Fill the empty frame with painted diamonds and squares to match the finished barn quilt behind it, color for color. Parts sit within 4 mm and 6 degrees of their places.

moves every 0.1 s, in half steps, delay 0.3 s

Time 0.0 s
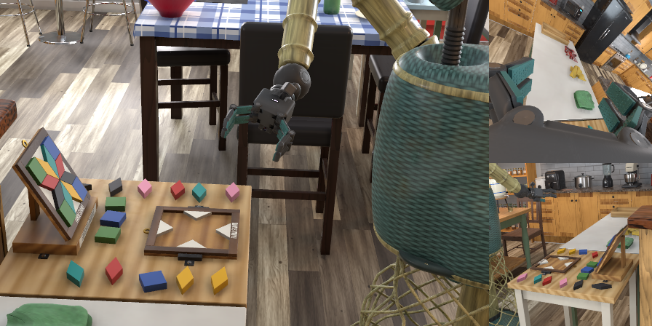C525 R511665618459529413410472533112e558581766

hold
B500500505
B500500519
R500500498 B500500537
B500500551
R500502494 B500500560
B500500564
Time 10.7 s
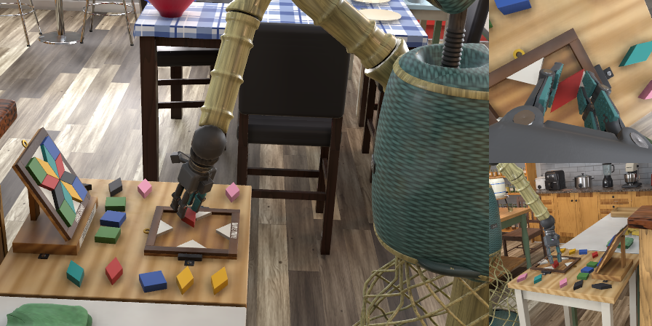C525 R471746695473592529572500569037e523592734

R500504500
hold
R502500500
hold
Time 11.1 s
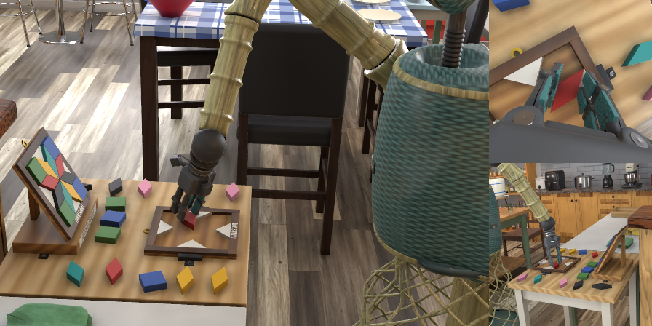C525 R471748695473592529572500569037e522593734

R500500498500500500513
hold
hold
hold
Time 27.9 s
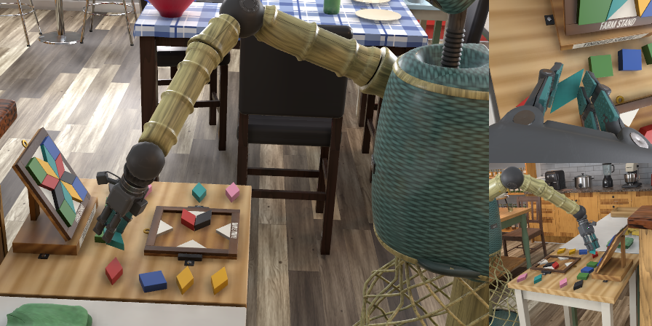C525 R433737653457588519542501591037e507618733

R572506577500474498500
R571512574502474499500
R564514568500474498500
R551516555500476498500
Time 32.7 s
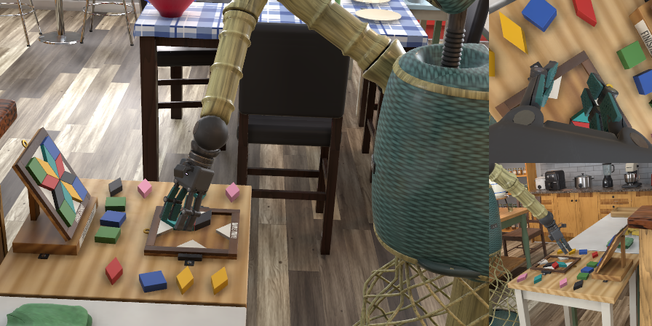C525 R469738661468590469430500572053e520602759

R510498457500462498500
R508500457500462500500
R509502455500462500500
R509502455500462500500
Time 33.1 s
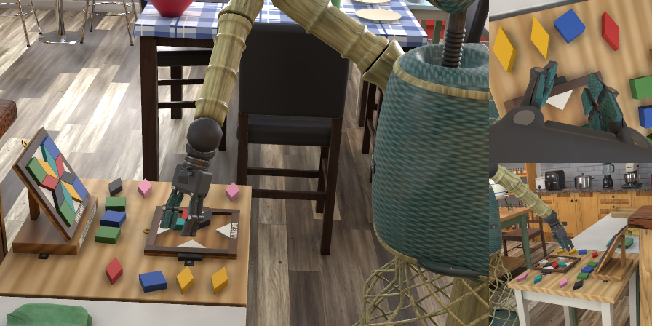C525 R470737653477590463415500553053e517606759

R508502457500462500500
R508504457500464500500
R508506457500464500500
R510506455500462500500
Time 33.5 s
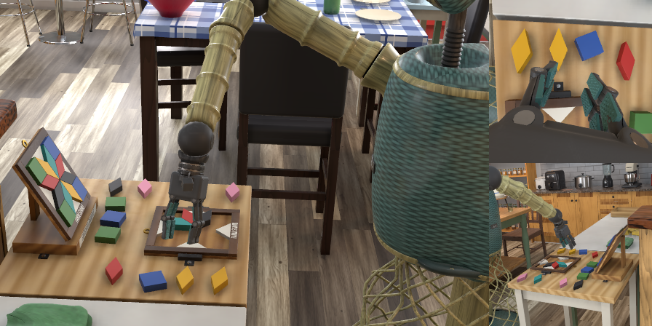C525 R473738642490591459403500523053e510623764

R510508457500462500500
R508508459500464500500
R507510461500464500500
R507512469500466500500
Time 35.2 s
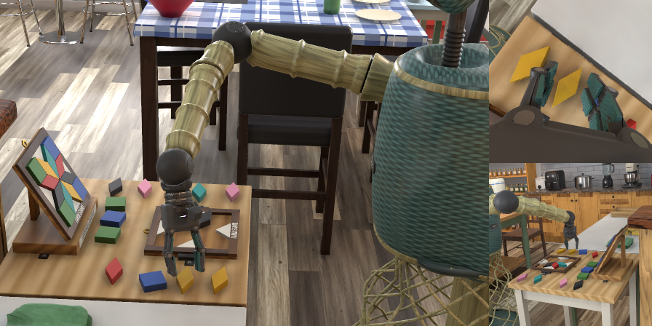C525 R477749622513591462406500467053e499651752

R498500500500500500474
hold
hold
hold
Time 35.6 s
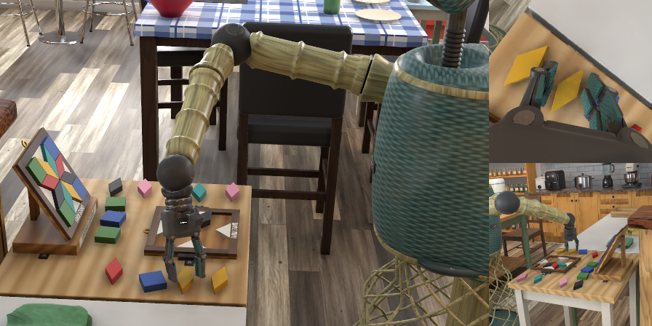C525 R477750622513591461406500467053e499651752

R500496500
R500476500
R501456502500502500500
R499458512500512500500
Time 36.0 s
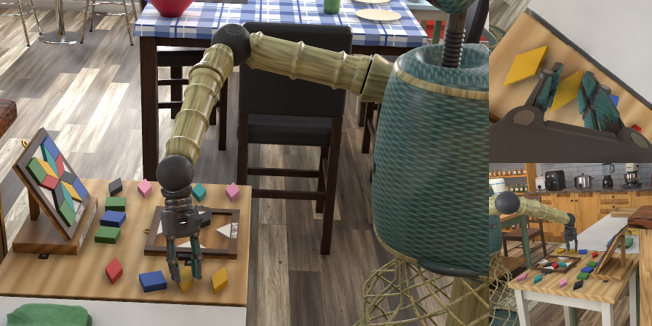C525 R477750622513591461406500467037e499651752

R496472524500522500500
R491480537500528500500
R489482549500532500500
R487484556500534500500
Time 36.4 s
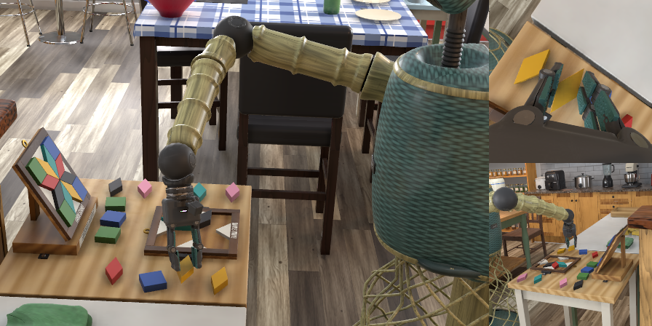C525 R477743623511591460404500473037e500646754

R486486560500536500500
R485490562502536499500
R485492562502534499500e529444527
R485494562502534500500
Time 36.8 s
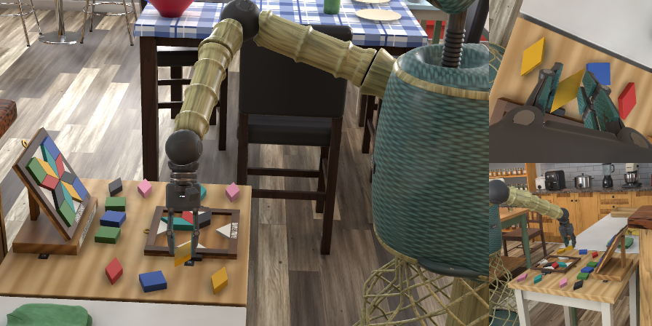C525 R473738636499591458400499501037e506633764

R485496562500534500500
R485500562500534500500
R485502562502536500500
R486504560502536500500
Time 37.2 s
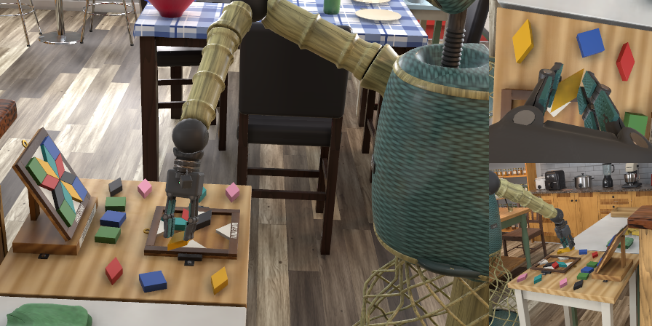C525 R470737650489591460404500527037e512622770

R486506560502534500500
R486510558500534500500
R487512555500534500500
R490516543502532500500e513462472
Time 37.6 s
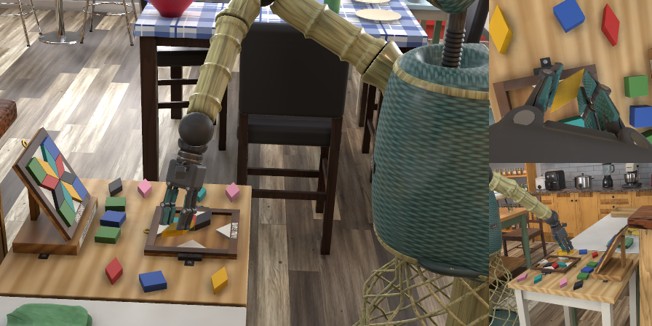C525 R467738664478591465414500552037e518612771

R493514529502526500500e507470469
R497508514502516500500e503484480
Re502496492
hold
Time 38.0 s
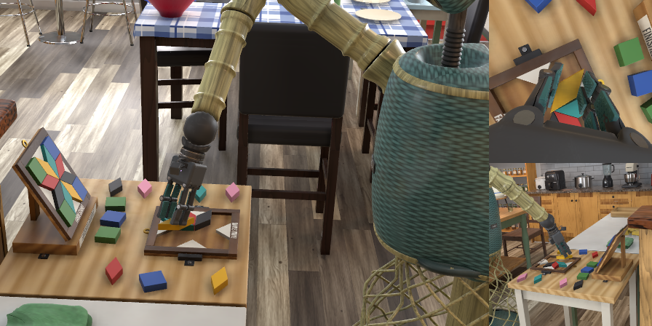C525 R464741674471591471429500570037e521604767

R500500500
R500500500
R500504502
R500508502
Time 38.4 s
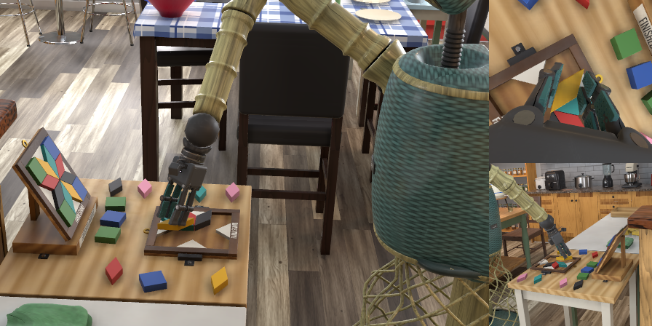C525 R464741674470591472431499572037e521604766

R500510500
R500510500
R500510500
R500510502
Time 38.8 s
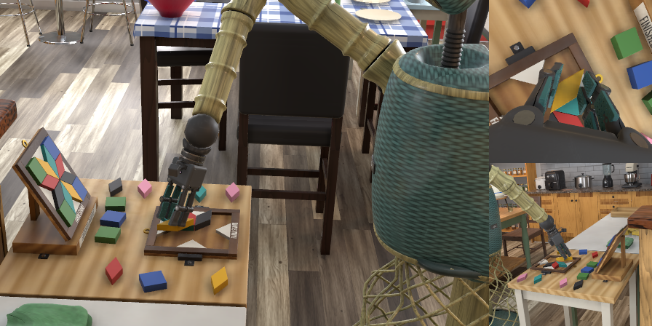C525 R464743675470591472431499572037e521605766

R500510502
R500510500
R500510498
R500510498
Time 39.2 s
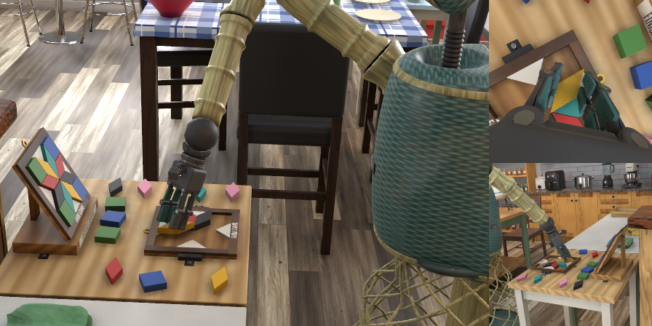C525 R464745675470591472430499572037e520606766

R500510500
hold
hold
hold
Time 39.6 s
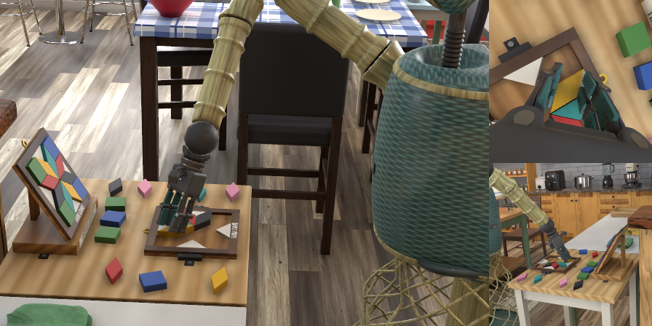C525 R464748675470591472431499572037e518608765

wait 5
R500500498500502500513
hold
hold
hold
R500490500
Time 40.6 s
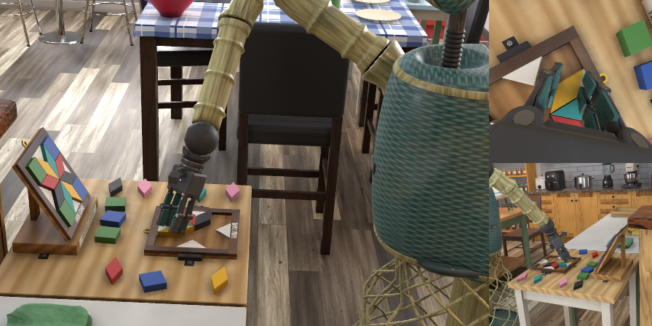C525 R464748675470591472431499572041e518608765

R500476500
R497468495498492500500
R491472486498480500503
R481480475500472500500
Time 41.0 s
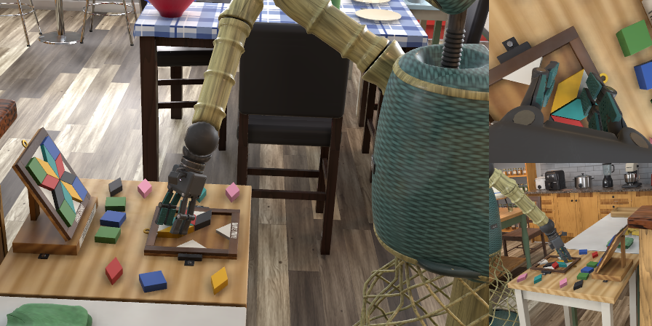C525 R464747675470591472431499573050e519606766

R471484465500466500500
R467486455498462500500
R466486453498460501500
R462488450498460501500
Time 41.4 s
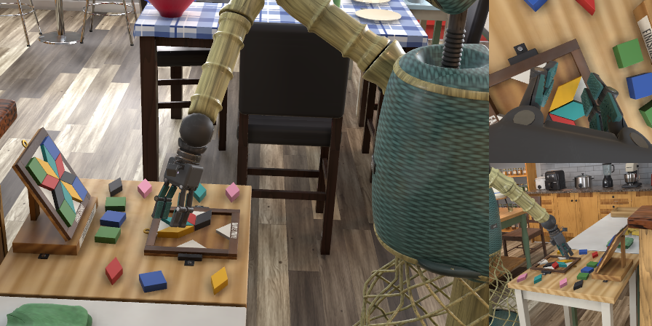C525 R462741672474591468422500563053e519608769

R463490448498462501500
R463494448498462501500
R462496450498462501500
R462498450498460501500
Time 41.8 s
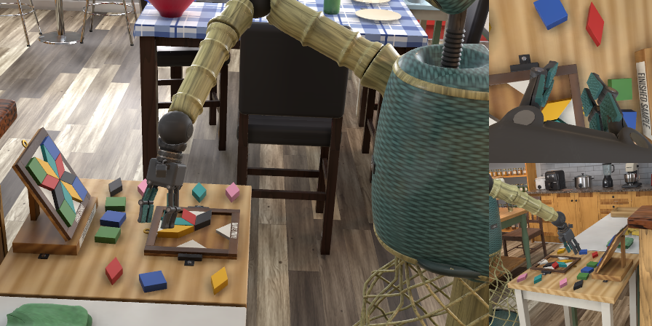C525 R455738662484591461408500538053e513626776

R464502451498462501500
R463504448498462501500
R463506448498462500500
R464510451498462500500
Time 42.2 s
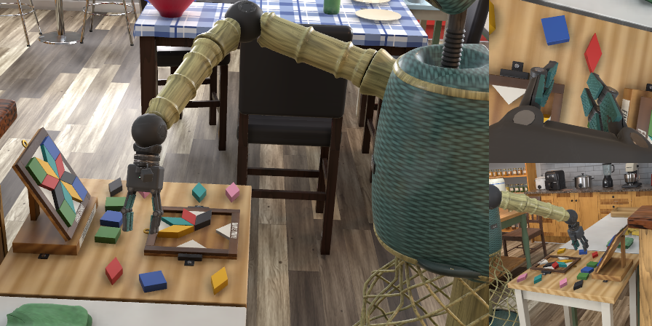C525 R445737649497590457400500506053e504646770

R468512453498462501500
R472514461500464502500
R478516470500468502500
R488514481500478502500
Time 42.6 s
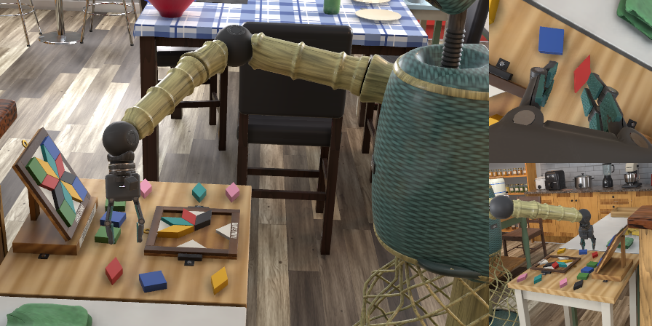C525 R437739638511590457403501477053e498659757

R496506493
hold
R500498500500500500500
hold
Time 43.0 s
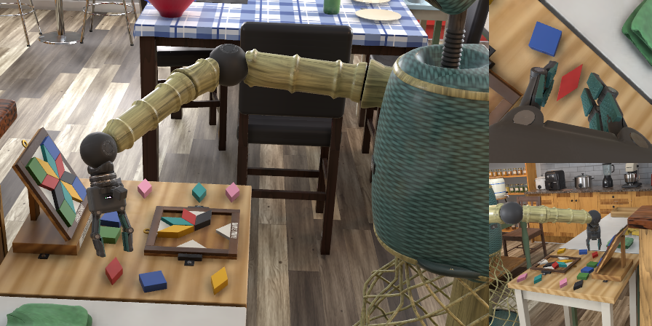C525 R433742633519590460409500457053e496665748

hold
R503520488500498502500
R505538479e497512479
R506540481500498500500e496516481
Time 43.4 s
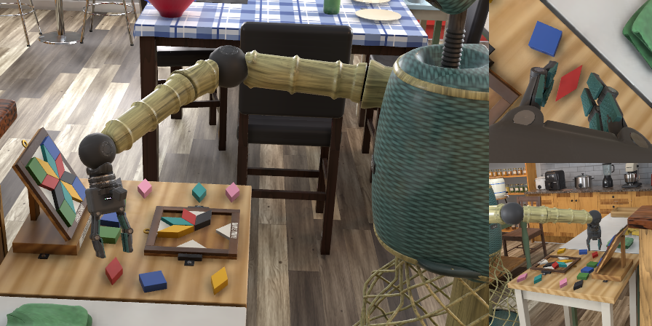C525 R433742633519590460410500457053e496665748

R504524491
R502512499
hold
hold
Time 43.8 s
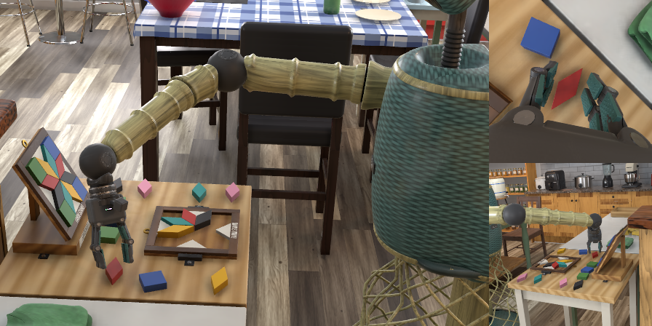C525 R434748630519590460410500456053e496668745

R500498498500500500474
hold
hold
hold
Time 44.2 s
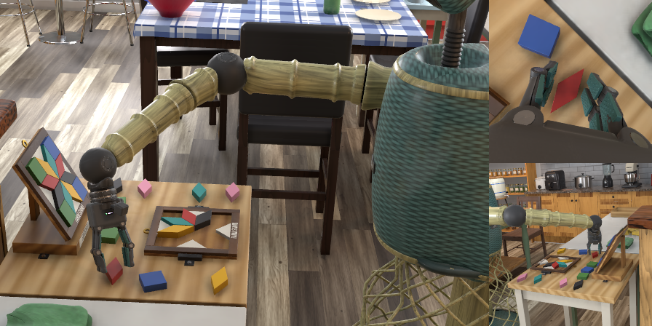C525 R434750629519590460410500456053e496669744

R500486500
R500464500
R508454508500504500500
R524462520500510500500
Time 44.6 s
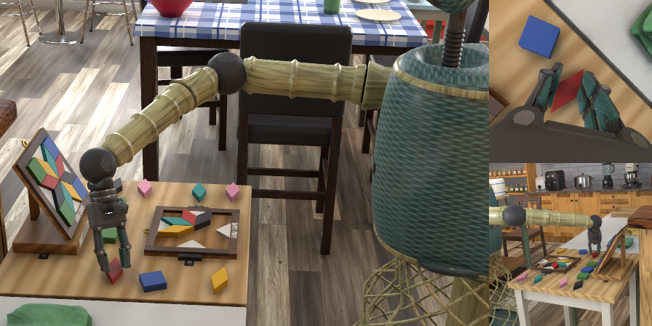C525 R434750629519590460410500456037e496668744

R540470538500516500500
R555474554500520500500
R567478565500522500500
R574486571500522498500e535444595
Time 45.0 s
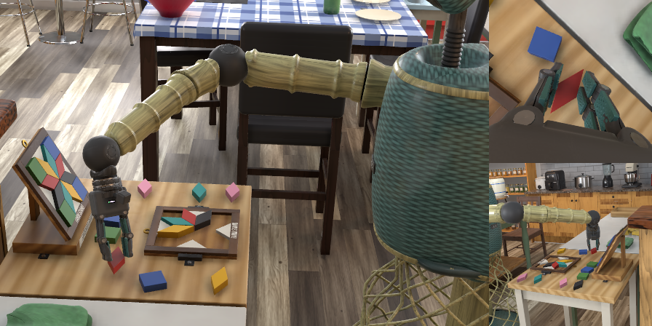C525 R438741632517590459408499461037e498661753

R577492573500522498500e540446592
R579498576500522498500
R575504573500522498500
R570510570500522498500
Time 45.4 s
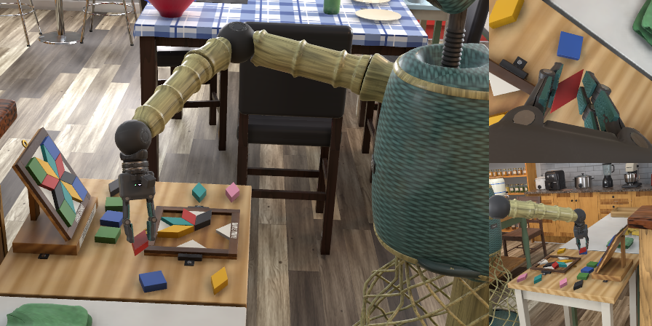C525 R452737646509590457403499477037e505649774

R561516557500522498500
R547520544500518498500
R531518528502512499500
R512508511502506499500
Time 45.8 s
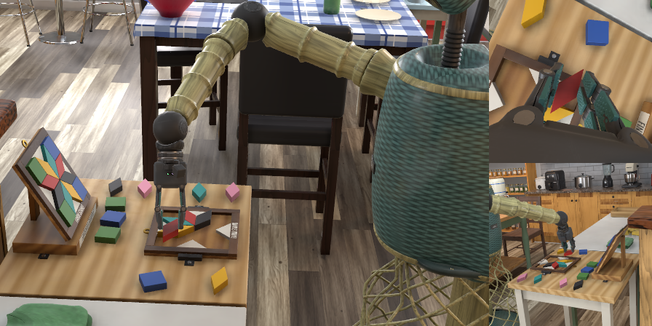C525 R468739662501590455400499494037e514641790

hold
R500500498500500500500
R500500500
hold
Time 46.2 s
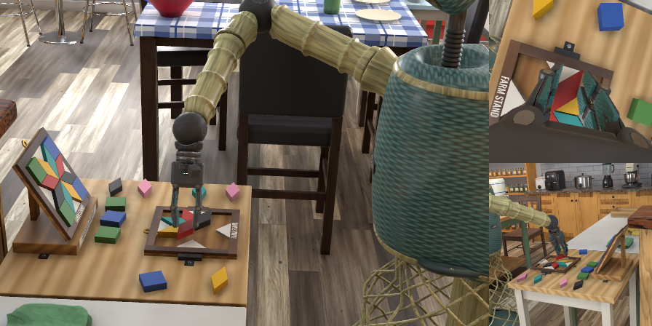C525 R473741667499590456400499502037e517638793

hold
hold
R499504498
R499508498
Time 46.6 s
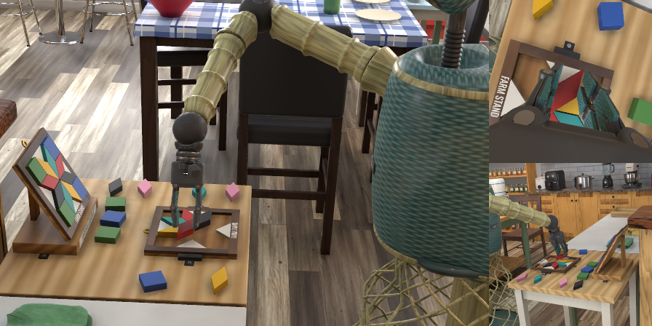C525 R473741667499590456400500502037e517638793

R499510498
R498508500
R498508501
R497510503
R500510502
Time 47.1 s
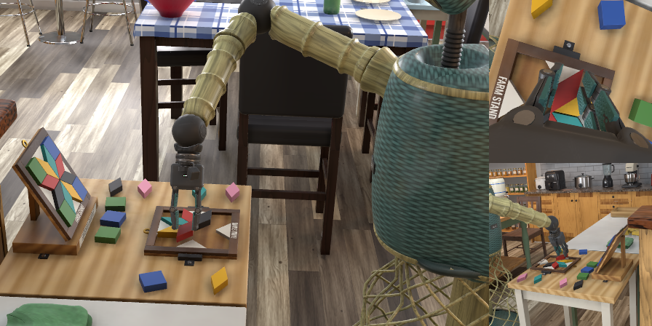C525 R473743667499590456400500502037e516639792

R500510500
R500510500
R500512500
R500512500
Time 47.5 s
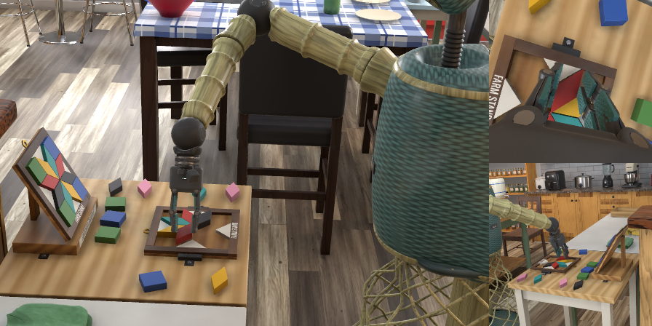C525 R473745667499590456400500502037e516641792

hold
hold
hold
hold
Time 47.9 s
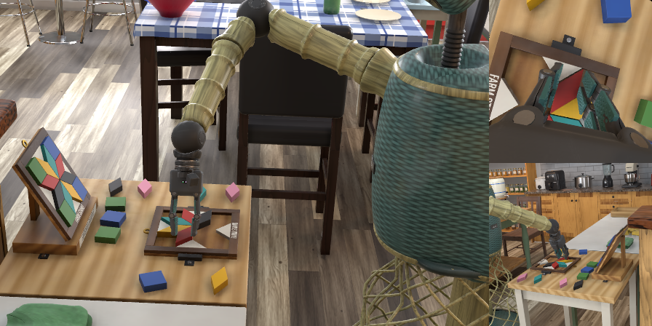C525 R472748667499590456400499502037e515642792

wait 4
R500500498500500500513
hold
hold
hold
R502494500
